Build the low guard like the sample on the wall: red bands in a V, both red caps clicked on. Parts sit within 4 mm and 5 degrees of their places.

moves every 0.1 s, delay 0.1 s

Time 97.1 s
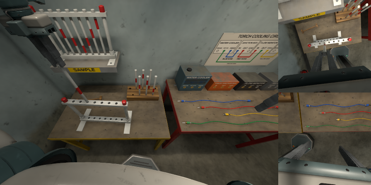C550 R646590297500600500599500486128e665529214 L412560339500600500600500494021e350526291

hold
hold
hold
hold
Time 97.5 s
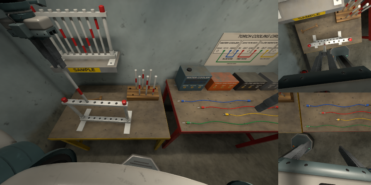C550 R646590297500600500599500486128e665529214 L412562339500600500600500494021e349526291

L500504498
L500512498
L500527499
L500542499e494515495
L500556499
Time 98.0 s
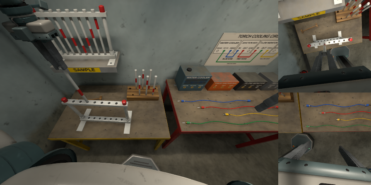C550 R646590297500600500599500486128e665529214 L412565339500600500600500494021e349528290

L500566499
L500571499
L500574499
L500574499
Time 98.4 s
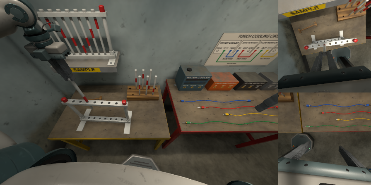C550 R646590297500600500599500486128e665529214 L412584339500600500600500494021e346535288

L500573498500500500500e497521499
L500569498e498518500
L500562498e499514501
L500548498e500511502
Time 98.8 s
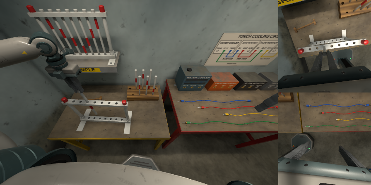C550 R646590297500600500599500486128e665530214 L412608339500600500600500494021e345542288

L500533498e500508502
L500518498e500503501
hold
hold
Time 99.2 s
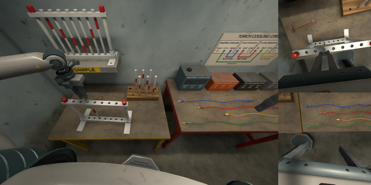C550 R646590297500600500599500486128e665530214 L412621339500600500600500494021e345546288

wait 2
L500499499
L500500499
L500503499
L500507499
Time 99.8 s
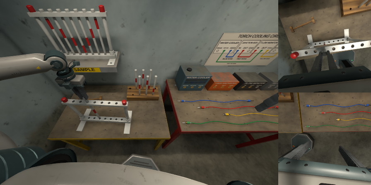C550 R646590297500600500599500486128e665529214 L412621339500600500600500494021e345545288

L500512499
L500516499
L500518499499500499500
L499519499
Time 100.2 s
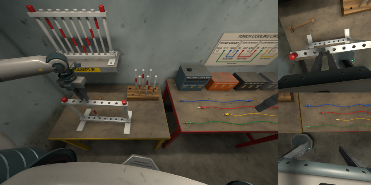C550 R646590297500600500599500486128e665529214 L412625339500600500600500494021e345546288

L499517499
L500514499
L500509499
hold
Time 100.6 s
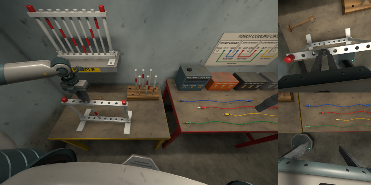C550 R646590297500600500599500486128e665529214 L412631339501600499600499494021e345548289

hold
hold
L500500498500500500515
hold
hold
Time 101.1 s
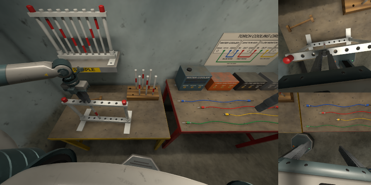C550 R646590297500600500599500486128e665529214 L412632339500600499600500494034e345548290

hold
hold
L499499499
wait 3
L500493499
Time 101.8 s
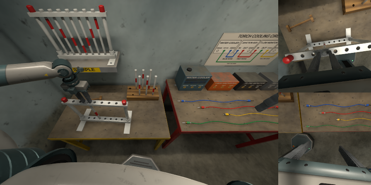C550 R646590297500600500599500486128e665529214 L412632339500600499600500494036e345548289

L500487500
L503480502
L508476505
L519473514
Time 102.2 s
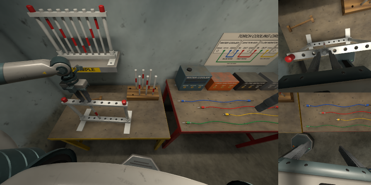C550 R646590297500600500599500486128e665529214 L413628340500600499600500494036e345547289

L532472523499499500503
L544473533e533478552
L552475539499499500500e541475558
L557479542499499500500e549476561
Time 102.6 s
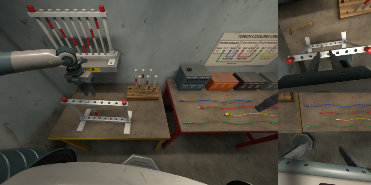C550 R646590297500600500599500486128e665529214 L422620347500600498600500495039e351543299

L559484543e554480560
L561489543
L561493543500500500503
L562495543
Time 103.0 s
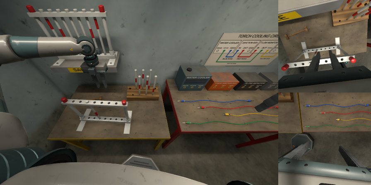C550 R646590297500600500599500486128e664529214 L440615361500600497600500496039e366536317

L562495544
L562494544e565495542
L562493543e567495538
L562492543e568496534
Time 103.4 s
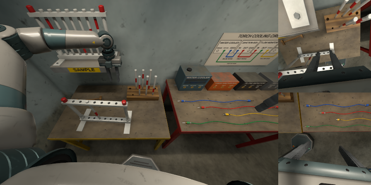C550 R646590297500600500599500486128e664529214 L460614374499600496600500496042e385534332

L562492543e569499530
L561497543502500499500e572503528
L561503543503501499500
L560511542
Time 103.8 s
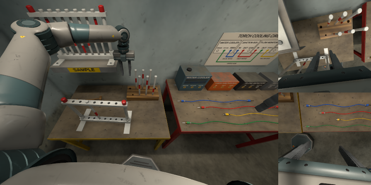C550 R646590297500600500599500486128e664530214 L479612388500600496600500496042e407533342

L557516540503501500500
L548521533503501500500
L537522526
L522521516
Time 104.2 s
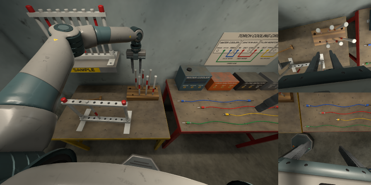C550 R646590297500600500599500485128e664530213 L498618401500600498600500495042e432539348

L510518508
L502513502
hold
hold
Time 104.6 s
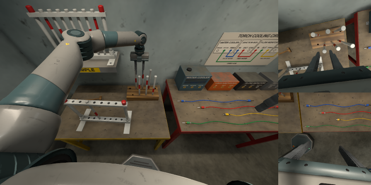C550 R646590297500600500599500486128e664530213 L501623403500600499600500495042e437542349

hold
hold
hold
hold
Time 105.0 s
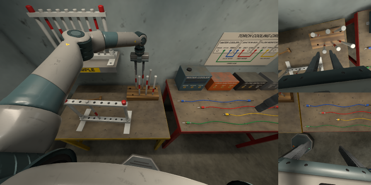C550 R646590297500600500599500486128e664530213 L501623403500600500600500494042e436543349

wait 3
L498498499
hold
hold
L498503499
L499507499500500500497
L499514499
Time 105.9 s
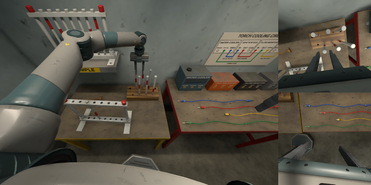C550 R646590297500600500599500486128e664530213 L501623403500600500600500494042e436543349

L499519499501500500495
L499519498
L498516498
L498509499
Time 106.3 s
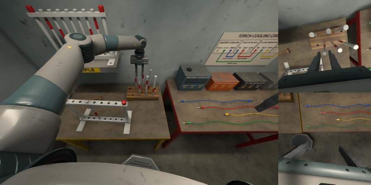C550 R646590297500600500599500486128e664530213 L501629403500600500600500495034e437546349

L498505499
hold
L499500499500500499466
hold
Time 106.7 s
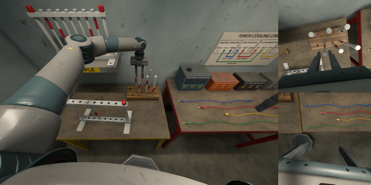C550 R646590297500600500599500486128e664530213 L501631403500600500600500495034e436547349

hold
hold
L499499499500500500500
hold
hold
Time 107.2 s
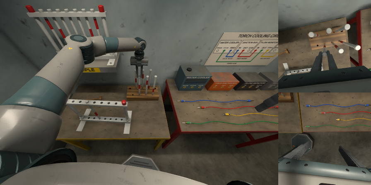C550 R646590297500600500599500486128e664530213 L501631403500600500600500495021e436547349

hold
L499493498
L499485498
L499469499
L498455499
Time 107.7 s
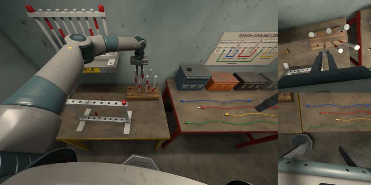C550 R646590297500600500599500486128e664530213 L501629403500600500600500495021e436547349

L495443497
L489438493e490465495
L477439486e476465493
L464443480500501500500e462466490
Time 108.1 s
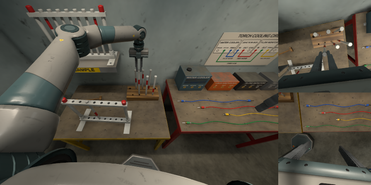C550 R646590297500600500599500486128e664530213 L500613402500600500600500494021e434538348

L453448475e450469486
L446452471e444472483
L443456469e443475480
L441458468e442478477
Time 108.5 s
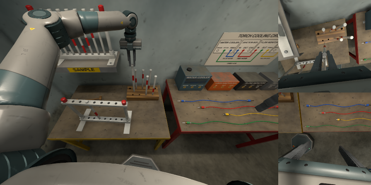C550 R646590297500600500599500486128e664530213 L486597395500600501600500494021e420527344

L440460468e443482475
L440461468e444483472
L439463467e445486470
L439464465499499500500e447488468
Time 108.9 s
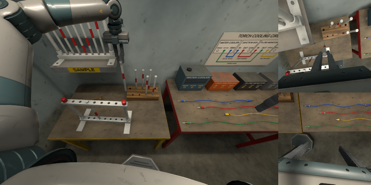C550 R646590297500600500599500486128e664530213 L468584386500600501600500494021e401521336

L439464465e449490466
L439464465e451492464
L440462465499499500500e454493463
L441460466e457494463
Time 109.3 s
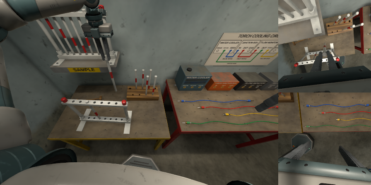C550 R646590297500600500599500486128e665530214 L450573376500600501600500495021e384517326

L442459466499498500500e460495463
L443459465e462497462
L443463462e463501461
L442468459e462505459
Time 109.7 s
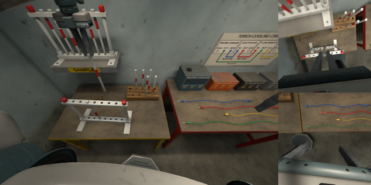C550 R646590297500600500599500486128e665530214 L432561365500600500600500496021e370515313

L441475455e461511457
L441480453500501500500e462515456
L443486452e464520457
L447491455e468521459
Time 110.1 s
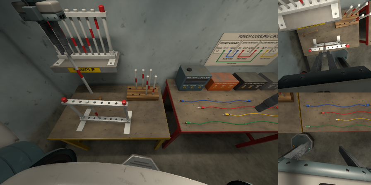C550 R646590297500600500599500486128e665530214 L414553352500600501600500496021e358518300

L457498462499501500500e475518465
L469504472e481515472
L481509483e488511482
L491512491e493508490
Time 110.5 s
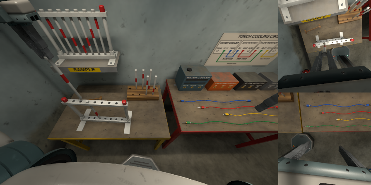C550 R646590297500600500599500486128e665529214 L401553341500600500600500495021e349524288

L496509496
hold
hold
L500500498
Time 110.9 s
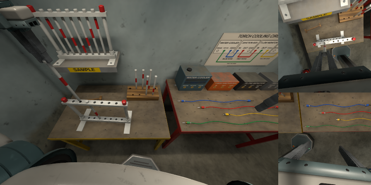C550 R646590297500600500599500486128e665529214 L400556340500600500600500495021e347526285

hold
hold
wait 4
L501499499
hold
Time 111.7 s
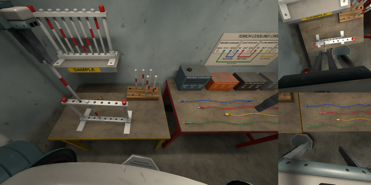C550 R646590297500600500599500486128e665529214 L400556340500600500600500495021e347526285

hold
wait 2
L499499498
L497500498
L497502498
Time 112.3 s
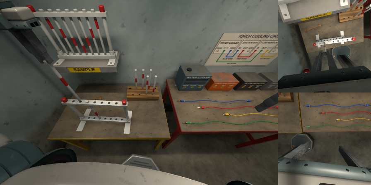C550 R646590297500600500599500486128e665529214 L400556340500600500600500495021e347526285

L497504499
L498505499
L499506499
L500506498
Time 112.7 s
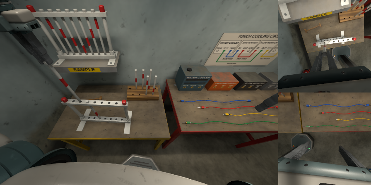C550 R646590297500600500599500486128e665529214 L399558340500600500600500495021e346527285

L500506498
L500506498
L500506499
L499505499
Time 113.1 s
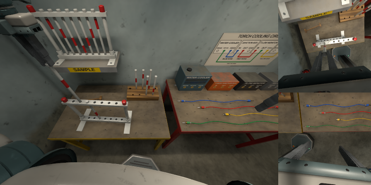C550 R646590297500600500599500486128e665529214 L399560340500600500600500495021e346528284

hold
hold
hold
hold
L500505498
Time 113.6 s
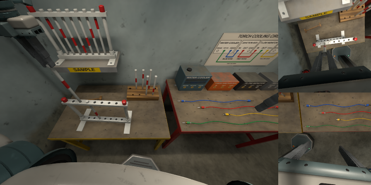C550 R646590297500600500599500486128e665529214 L399561340500600500600500495021e346529284

L501513498
L501528499
L501541499
L500556499
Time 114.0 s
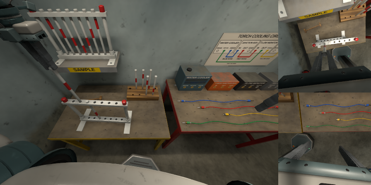C550 R646590297500600500599500486128e665529214 L399566340500600500600500495021e345531284

L500565499
L501571499e494522492
L501573499e494520491
L501574498
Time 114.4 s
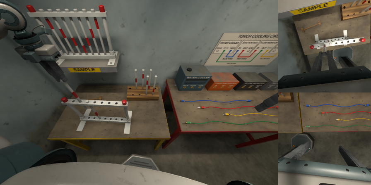C550 R646590297500600500599500486128e665529214 L400590340500600499600500495021e342539280

L500574498
L500569498
L500562498
L500548498
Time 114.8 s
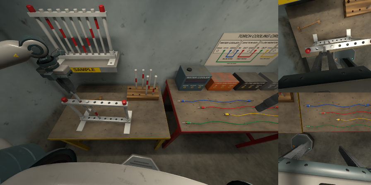C550 R646590297500600500599500486128e665529214 L400610340500600499600500495021e341544279

L500534498
L500518498
hold
hold
